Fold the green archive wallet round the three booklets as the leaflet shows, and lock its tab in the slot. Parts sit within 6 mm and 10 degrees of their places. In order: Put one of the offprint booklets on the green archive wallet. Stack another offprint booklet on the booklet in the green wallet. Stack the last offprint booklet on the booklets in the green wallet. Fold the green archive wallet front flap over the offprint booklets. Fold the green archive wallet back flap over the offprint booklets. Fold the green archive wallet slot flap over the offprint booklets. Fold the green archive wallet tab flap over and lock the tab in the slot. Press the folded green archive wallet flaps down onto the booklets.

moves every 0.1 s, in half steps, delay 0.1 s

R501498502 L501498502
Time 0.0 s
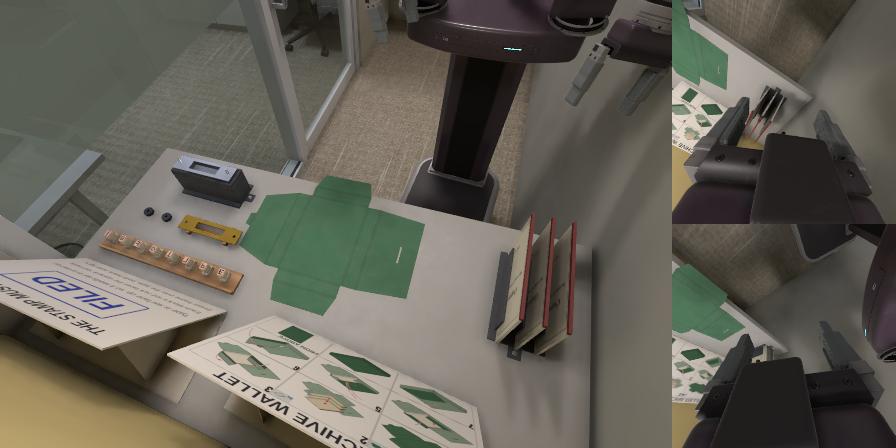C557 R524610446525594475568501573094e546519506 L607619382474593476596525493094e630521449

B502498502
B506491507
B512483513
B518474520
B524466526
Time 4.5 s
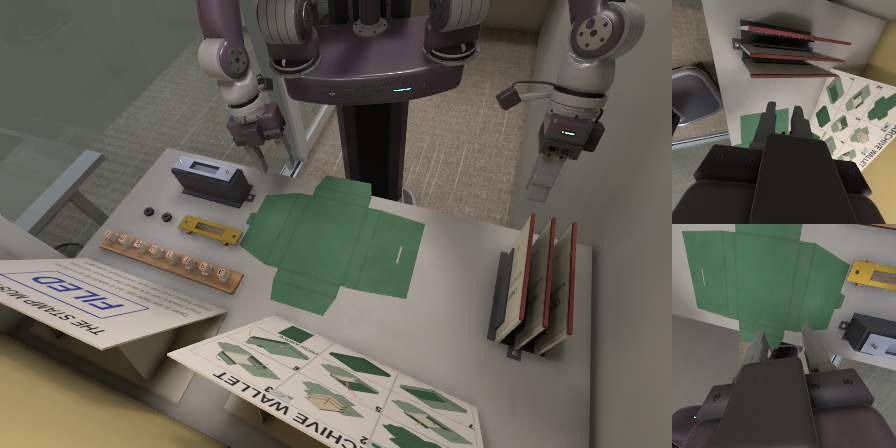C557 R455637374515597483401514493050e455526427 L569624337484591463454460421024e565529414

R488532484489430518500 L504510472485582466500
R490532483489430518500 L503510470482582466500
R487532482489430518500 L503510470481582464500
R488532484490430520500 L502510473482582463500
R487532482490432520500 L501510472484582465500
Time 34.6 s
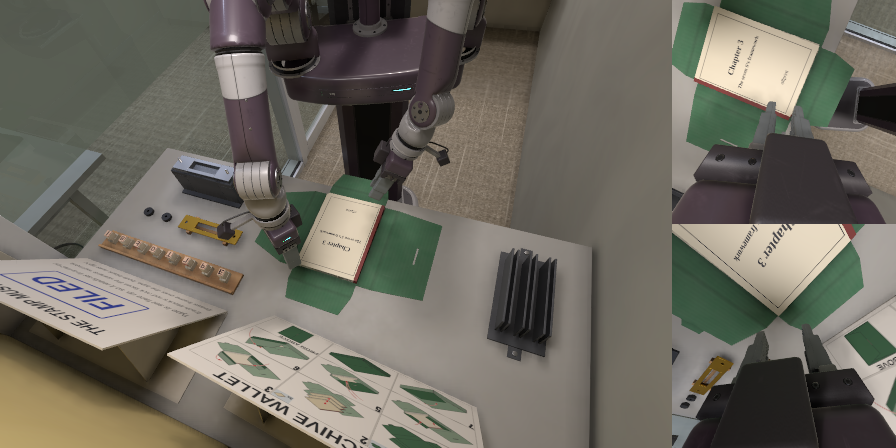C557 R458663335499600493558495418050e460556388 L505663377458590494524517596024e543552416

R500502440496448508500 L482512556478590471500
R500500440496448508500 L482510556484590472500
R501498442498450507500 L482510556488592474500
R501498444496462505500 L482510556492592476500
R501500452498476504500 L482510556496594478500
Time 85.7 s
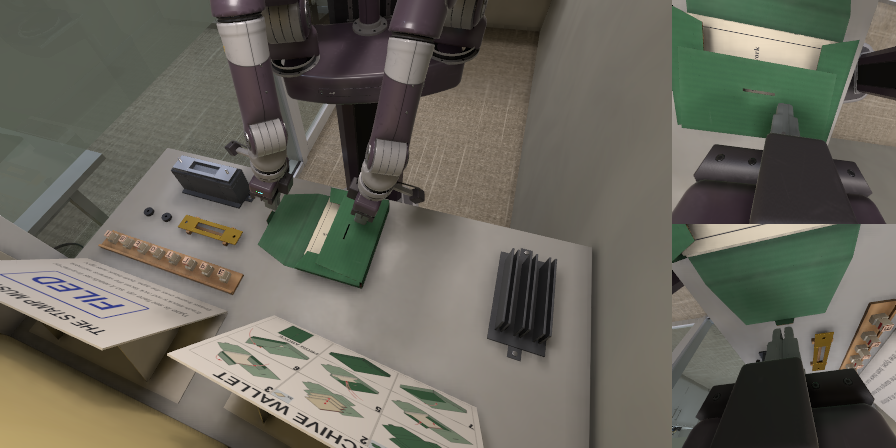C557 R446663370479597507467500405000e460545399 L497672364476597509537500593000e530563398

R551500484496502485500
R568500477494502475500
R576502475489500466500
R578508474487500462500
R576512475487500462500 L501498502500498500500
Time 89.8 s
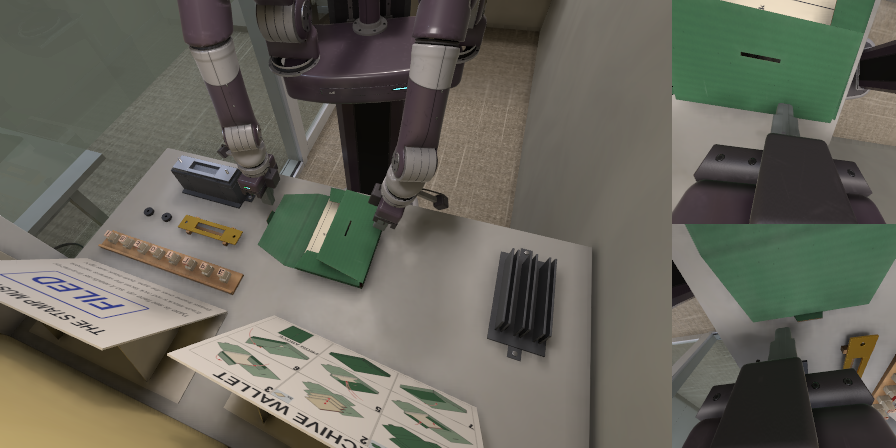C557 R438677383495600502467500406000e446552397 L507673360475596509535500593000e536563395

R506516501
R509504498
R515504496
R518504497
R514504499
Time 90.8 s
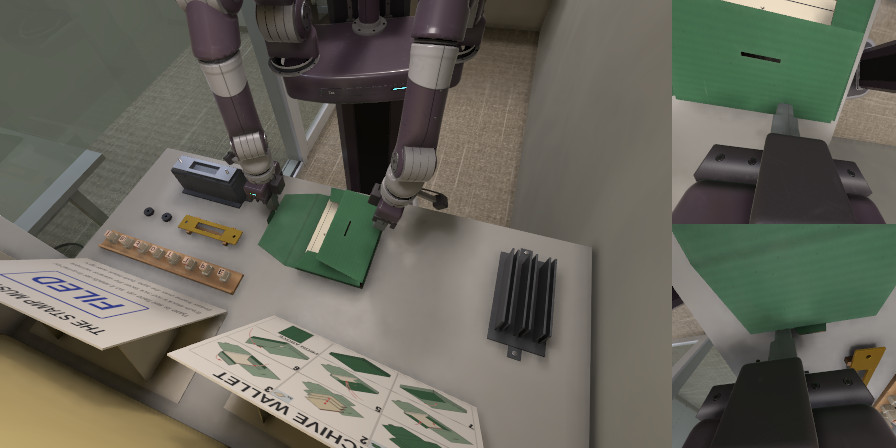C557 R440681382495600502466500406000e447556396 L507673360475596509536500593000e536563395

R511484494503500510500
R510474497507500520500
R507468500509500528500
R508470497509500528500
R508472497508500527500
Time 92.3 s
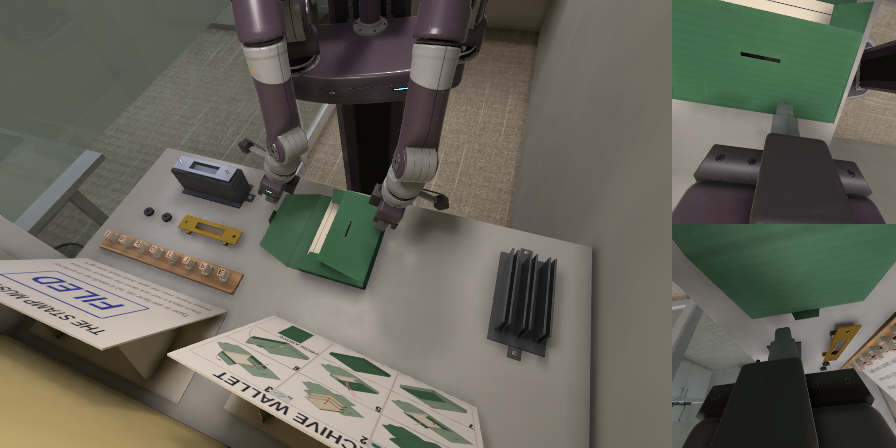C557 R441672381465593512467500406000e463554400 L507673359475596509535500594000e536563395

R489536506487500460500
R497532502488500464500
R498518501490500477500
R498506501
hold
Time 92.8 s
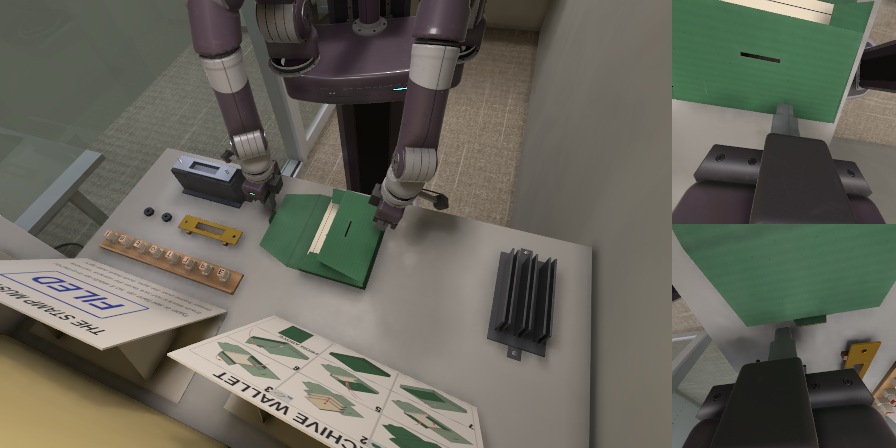C557 R438679382492600503467500406000e448555398 L507673359475596509535500593000e536563395

hold
hold
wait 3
R507504500499500496500 L502504503
R514508495498500494500 L504504502
R514506495 L507504502
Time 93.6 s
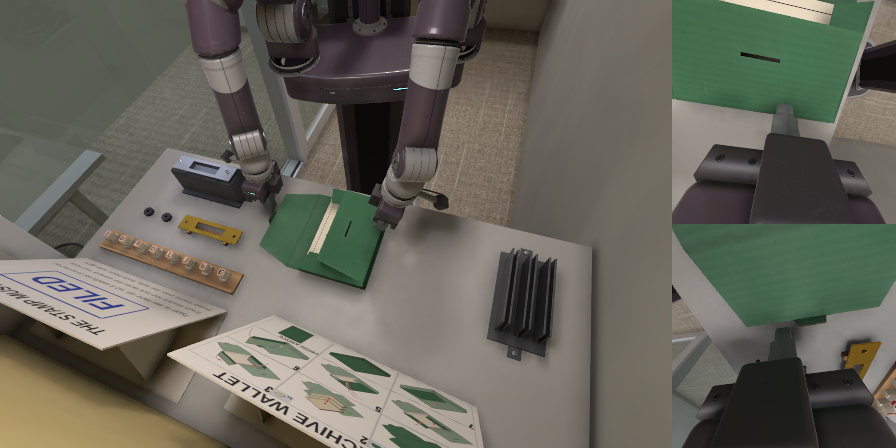C557 R439680382493600502467500406000e447555397 L507673359475596509535500593000e537563395

R514500495498500497500 L508504501
R514490499498500494500
R510478500496500488500
R509470498494500479500
R510468497492500473500
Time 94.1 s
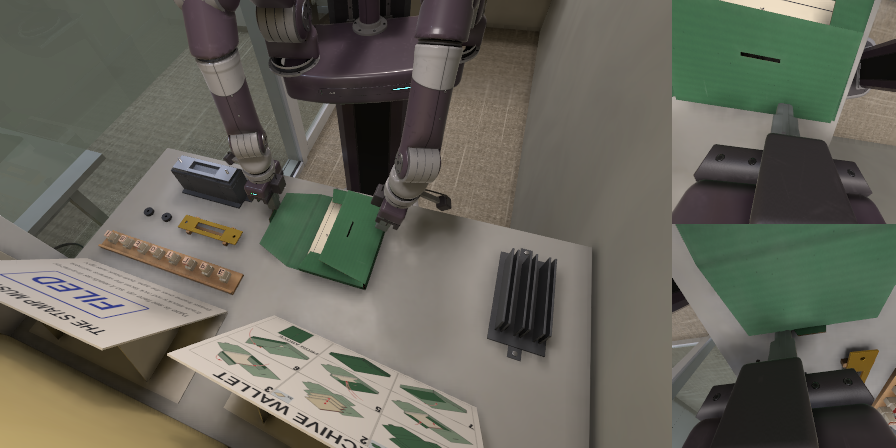C557 R442679381497600501467500406000e446553394 L509673359475596509536500593000e537563395

R524456492488500464500
R532446489486500461500
R539444486486502461500
R547444482487500462500
R553448480491500474500
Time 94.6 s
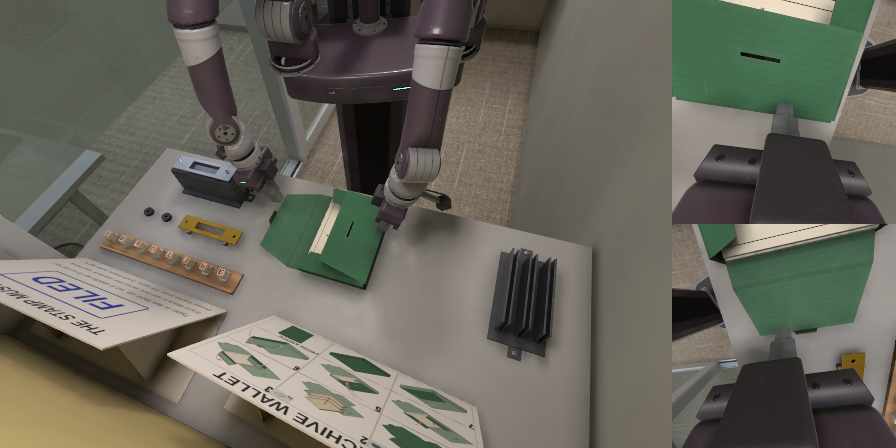C557 R448668378526596491467500406000e442547407 L509673359475596509536500593000e537563395

R558454481496500485500
R563476480
R564500479
R557522482501500502500
R546532488501500504500
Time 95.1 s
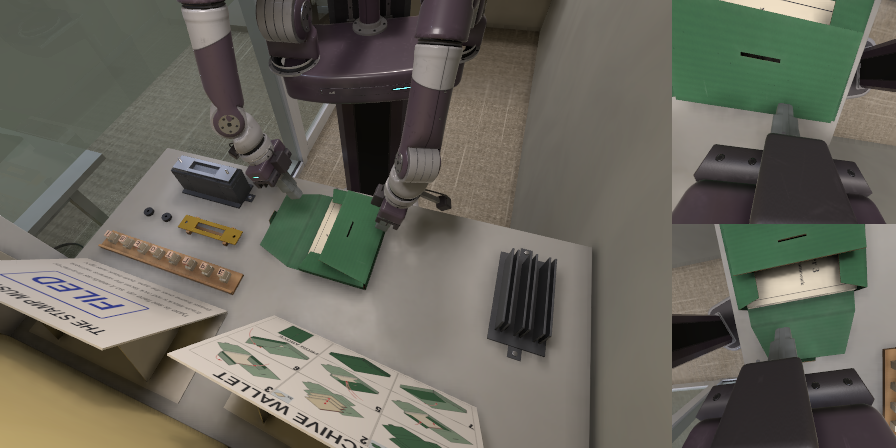C557 R462660373538592487467500406000e448544409 L509673359475596509536500593000e537563395

R528524494501500504500
hold
hold
hold
hold
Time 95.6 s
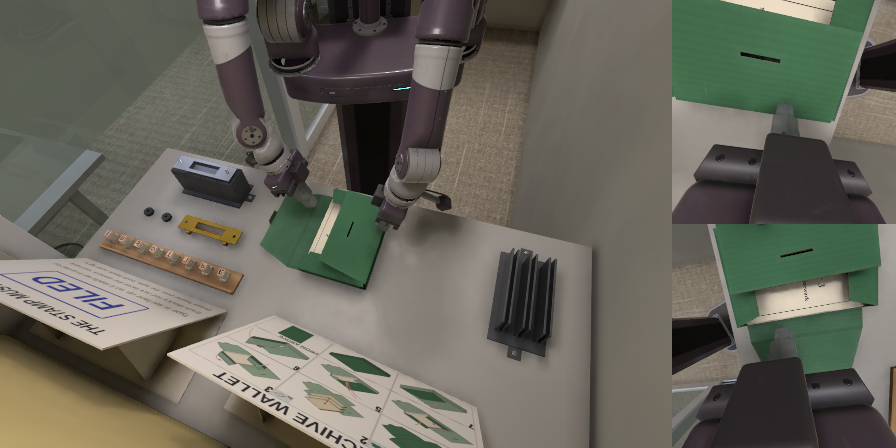C557 R469665371535593488467500406000e453548405 L509673359475596509536500593000e537563395

R465500514504500512500
R429502529508500527500
R406510535510500533500
R402522536512500533500
R406536535514500535500
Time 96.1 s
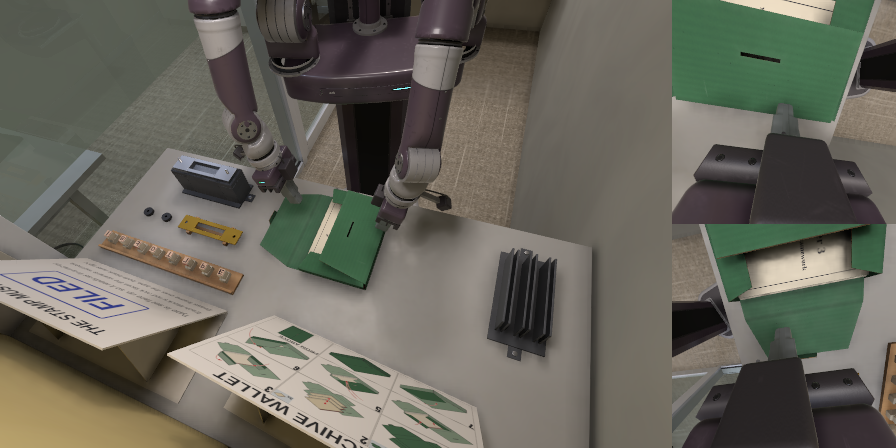C557 R457665375522597492467499406000e450545406 L509673359475596509536500593000e537563395

R420544533512500536500
R450546520509498528500
R480544510506498521500
R496538505502500513500
R500528500
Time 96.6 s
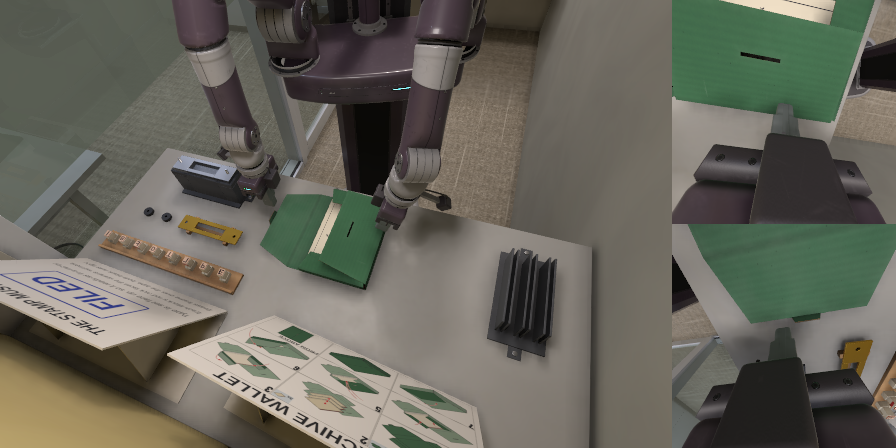C557 R440676381498600501467501406000e445551395 L509673359475596509536500593000e537563395

R506516498500500503500
R510506497 L496504505
R512500496
R514498495 L496504505
R510498497 L496504505
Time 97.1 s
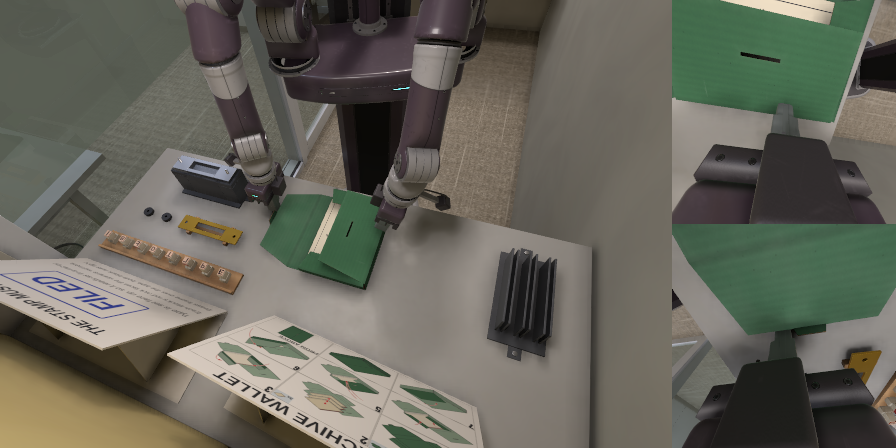C557 R441681381495600502467500406000e448555394 L508673359475596509536500593000e537563395

hold
hold
hold
hold
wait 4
R507492500498500497500
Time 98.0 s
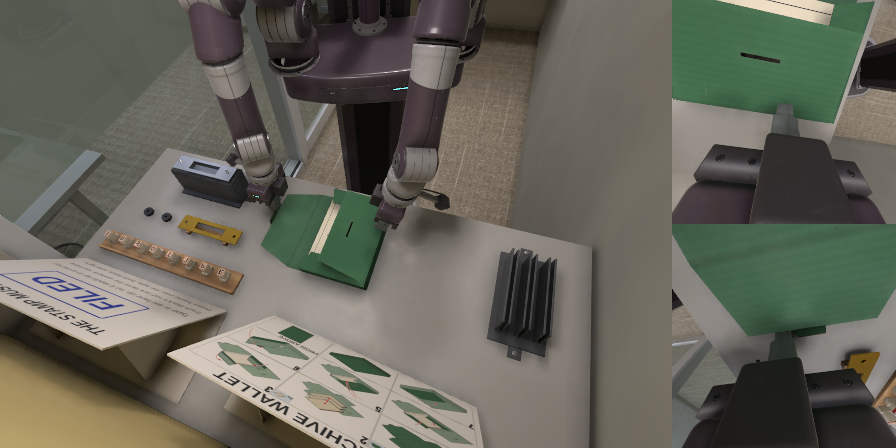C557 R442681380495600502467500406000e449555394 L508673359476597509536500593000e537563395

R509486498498500494500
R513482498497500490500
R513480498495500486500
R513476498493500480500
R518470497491500474500
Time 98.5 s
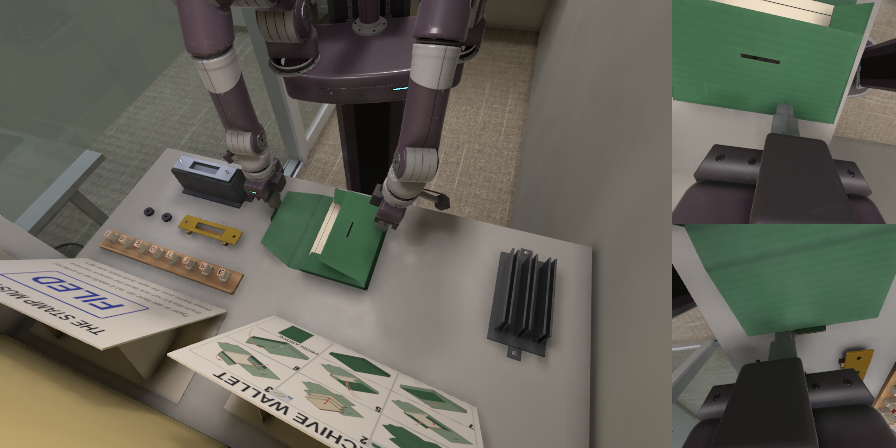C557 R443677380500600500467500406000e446551393 L508673359476597509536500593000e537563395

R527460492489500468500
R530454490489500468500
R536452488489500466500
R538454487489500466500
R526468491492500476500
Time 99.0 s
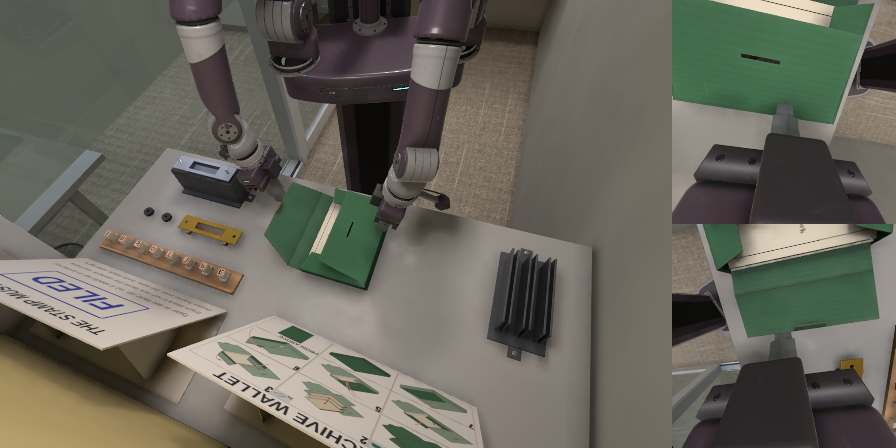C557 R451666377528595490467500406000e443547406 L508673359475596509535500593000e537563395

R510486497
hold
hold
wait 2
R498498501
hold
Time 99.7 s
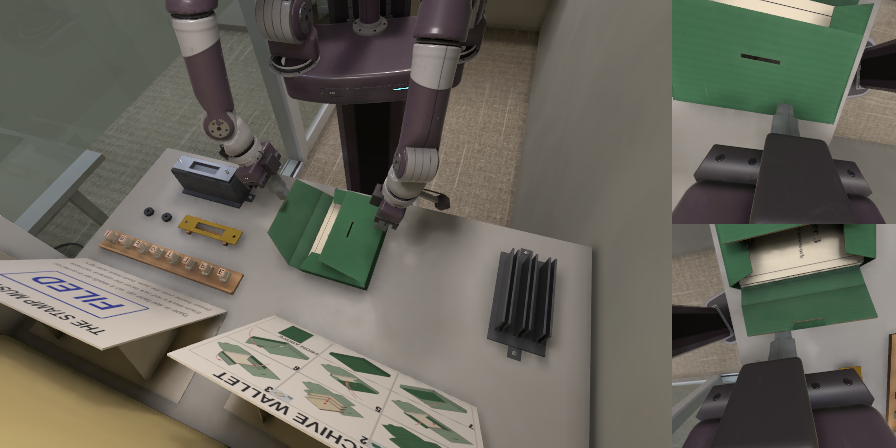C557 R453663376535593488467500406000e442546408 L508673359475596509535500593000e537563395

hold
hold
R524480495498500497500
R548466484497500492500
R563478480
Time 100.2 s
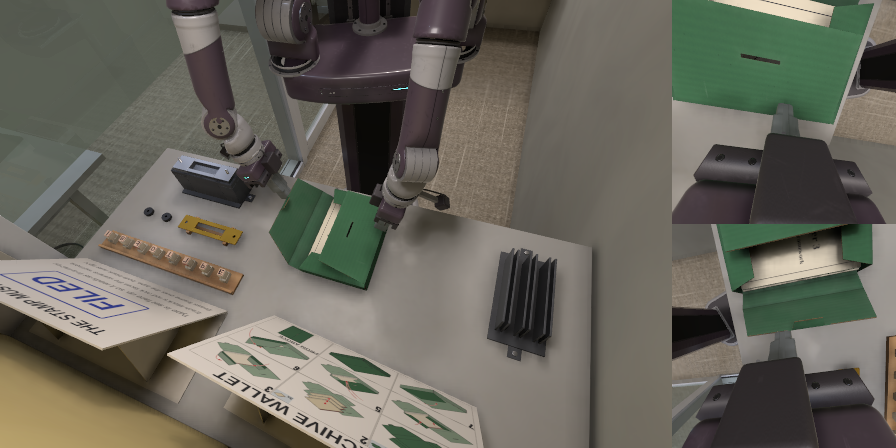C557 R455661375536592487467500406000e443545409 L508673359475596509535500594000e537563395

R563502480
R555524483501500502500
R543534488502500506500
R525524494
hold
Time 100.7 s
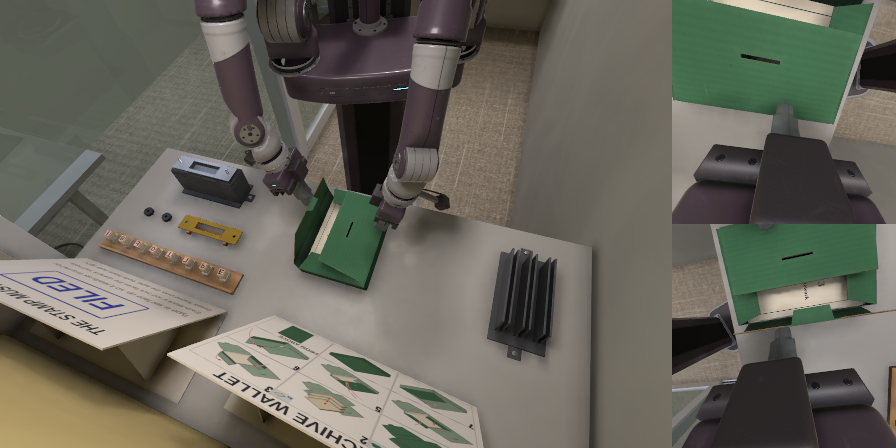C557 R468664371536592488467500405000e452547405 L508673359475596509536500593000e537563395

R501500502
hold
hold
R512508496
R525518494
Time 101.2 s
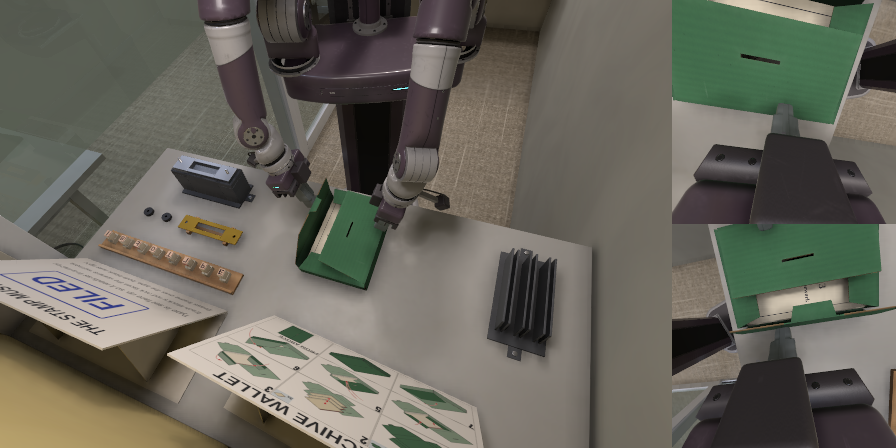C557 R470665370536593488467500406000e453548404 L508673359475596509536500593000e537563395

R527524492
R521522494
R512518496500500503500
R509516498500500507500
hold
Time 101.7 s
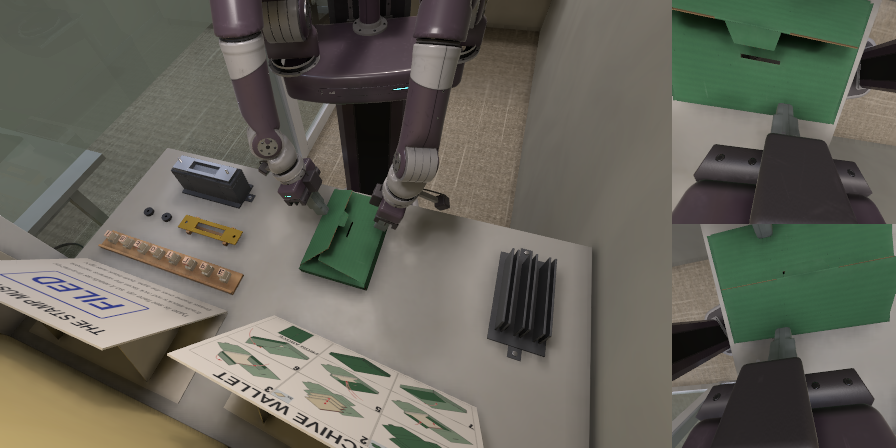C557 R475670368535593488467500406000e457552401 L508673359475596509536500593000e537563395

hold
R501502502
hold
R501502502501500502500
hold
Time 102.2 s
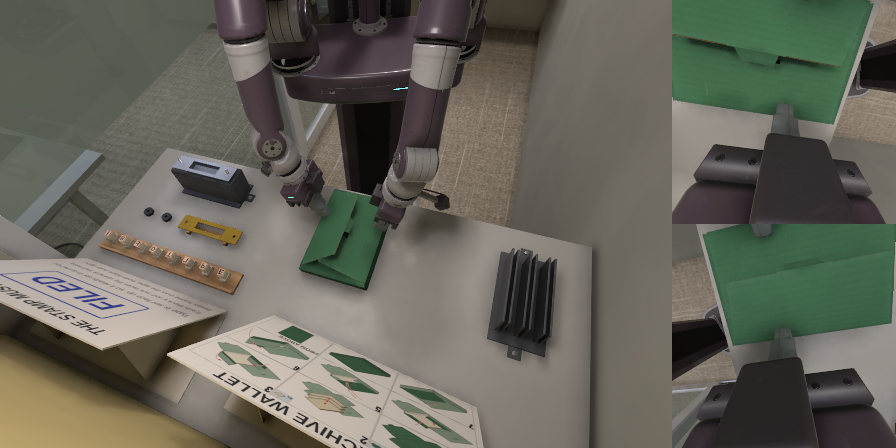C557 R475671368533594488467500406000e458553401 L508673359475596509536500593000e537563395

hold
hold
R501502502501500504500
R501504502502500506500 L501500504
R501504502502500506500 L504482502499500496500
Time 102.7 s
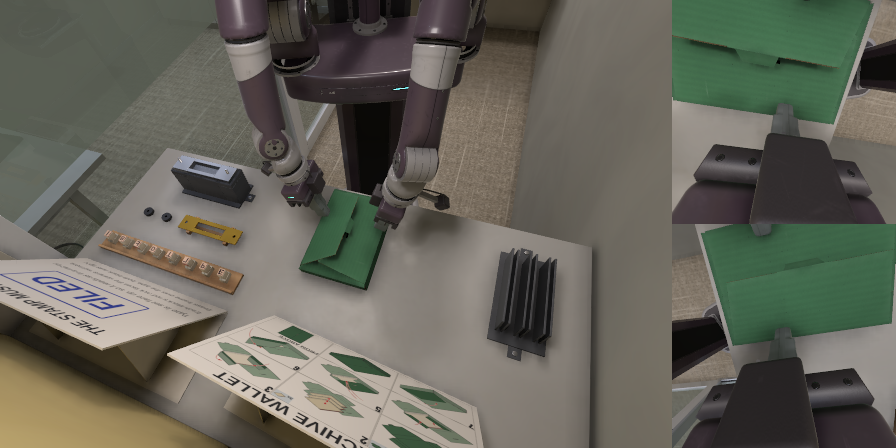C557 R475671368531594489467500406000e458552400 L508673359475596509536500593000e537563395

L513466500497500490500
L528466494493500480500
L543484490492500476500
L550506487491500474500
L550522487490500477500
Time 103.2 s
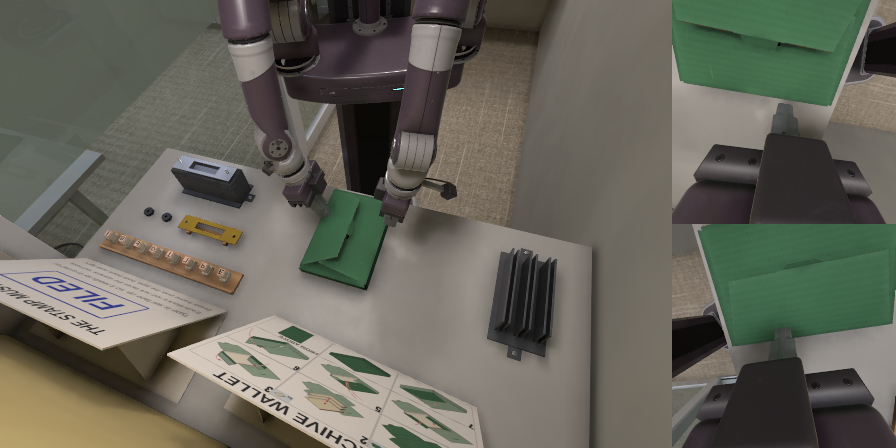C557 R476672368529595489467500406000e459552400 L515668358488599504536500593000e537558398

L531538492493500480500
R500502503 L513546498495500486500
L502532499
L501512502
hold
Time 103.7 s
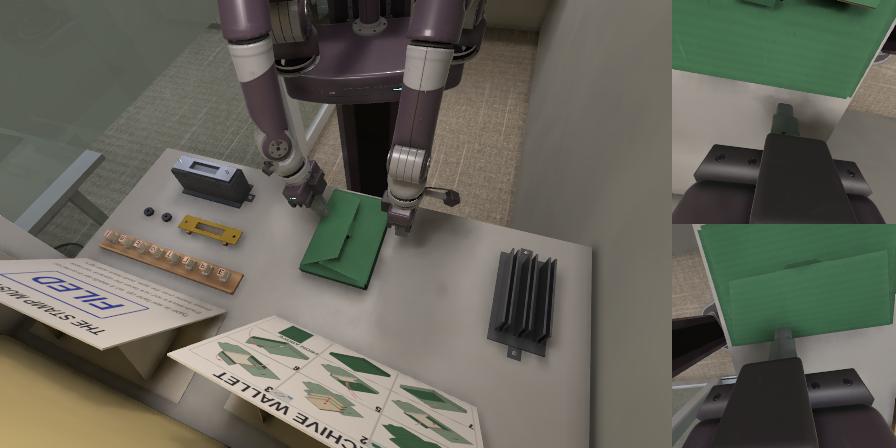C557 R476672368529595490467500406000e459552400 L520677356500600500536500593000e535563395

hold
R495504504501502502500 L489498506
R494504505502502503500 L480500510500498500500
R492506506502500506500 L479500508
R494506505502500506500 L483500508
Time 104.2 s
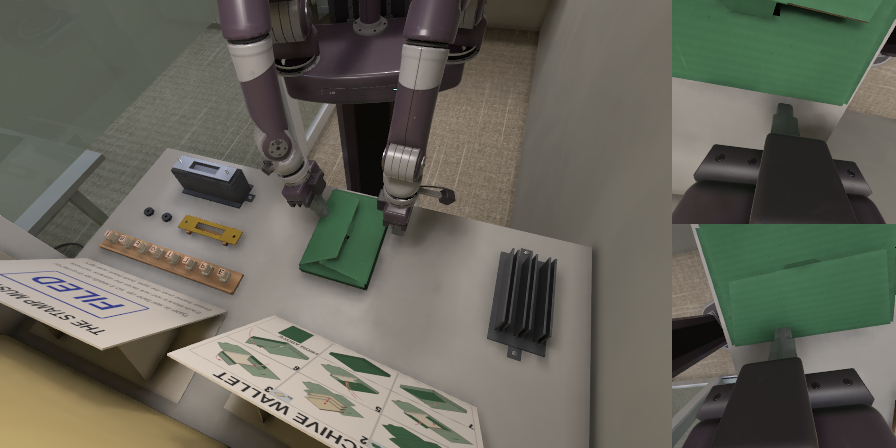C557 R475672368528595490467500406000e459552399 L518677357500600500535500594000e533563396

R495506504504500509500 L488498504
R498506504505500514500 L492498503
R500506503505500514500 L496498501
R501506502503500510500 L497498502
R501506502503500510500 L497498502
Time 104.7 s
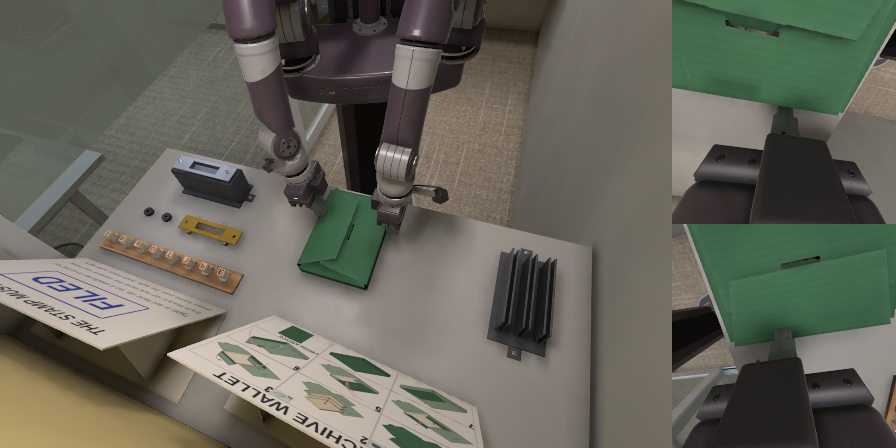C557 R474672368521598493466500406000e462551397 L515677358500600500535500594000e532563396

R502506503503500510500 L495498504
R504506502504500512500
R504506502507500512500
R504506502506498515500
R504506502506498518500 L500500503
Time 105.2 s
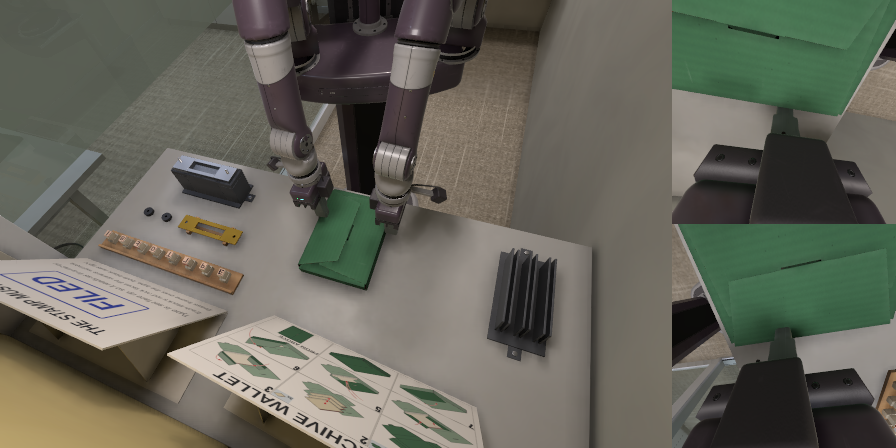C557 R475672368510599497466500406000e466549394 L514677358500600500535500594000e531563396

R504508502506500518500
R504508502506500515500
L498498501
L500498500500500500500
R501508502500500500500 L506496498
